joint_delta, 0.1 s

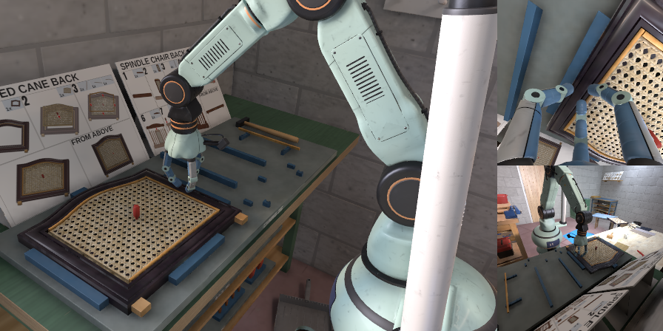R joints -4 22 105 -9 44 -77, 457 8 70, 0 -10 -99, 5 99 -10, 25, tips 0 -20 146, 16 13 149, -17 12 148. Torso joints 206. Base. Camera -36 680 586, 38 -79 -48, -87 -49 10

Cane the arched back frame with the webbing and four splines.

R557480512524504425499t500501500i501498499m500498499 B500500500
